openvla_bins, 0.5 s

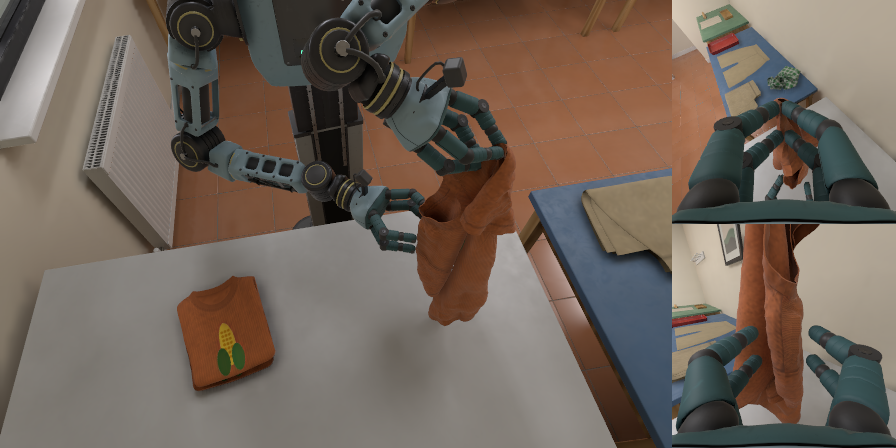R 150 8 727, 82 43 -39, -57 73 -39, 51, tips 19 -34 131, 19 33 131, -19 34 131, -19 -34 131. L 186 -90 507, 86 43 28, -34 88 -32, 0, tips 19 4 132, 19 -11 132, -19 -7 132, -19 7 132. Base. Camera 1753, -6 -53 -84

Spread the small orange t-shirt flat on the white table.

137 133 124 128 127 128 118 128 128 128 128 128 128 128 128 128 128 128 128 128 128 128 128 128 128 0 128 128 128 128 128 128 128 128 128 128 128 128 128 128 128
